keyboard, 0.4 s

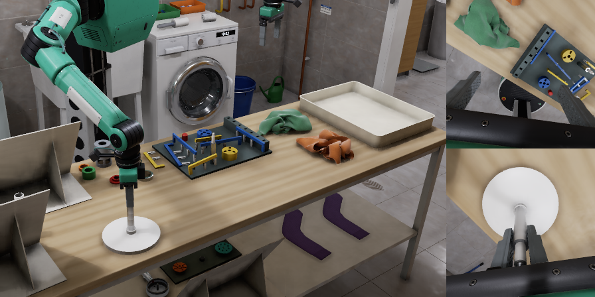R -228 888 1298, 1 100 0, -15 0 99, 19. L 197 601 1961, 0 100 0, -50 0 -87, 110. Base. Camera 1017, 2 48 88, 100 -4 0

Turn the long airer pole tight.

R> r1 s1 e9 x19
